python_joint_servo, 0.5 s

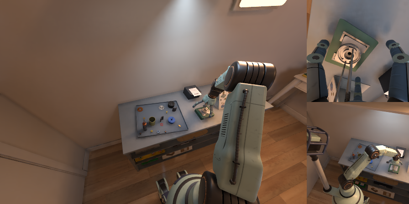R joints 40 44 85 10 42 -47, 432 -374 847, 4 -1 -100, 100 1 4, 142, tips 0 -83 146, 71 41 146, -71 41 147. Torso joints 268. Base. Camera 48 187 1515, 64 -20 -74, -30 -95 0
arm.servo_j([0.695, 0.776, 1.483, 0.170, 0.738, -0.819])
arm.gripper.move(0.142)
arm.move_thumb(0.000, -0.083, 0.146)
arm.move_index(0.071, 0.041, 0.146)
arm.move_middle(-0.071, 0.041, 0.147)
torso.move(0.268)
base.move(0.000, 0.000, 0.000)

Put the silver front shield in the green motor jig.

arm.servo_j([0.697, 0.746, 1.489, 0.168, 0.760, -0.818])
arm.move_thumb(0.000, -0.082, 0.146)
arm.move_index(0.072, 0.041, 0.146)
arm.move_middle(-0.070, 0.040, 0.147)
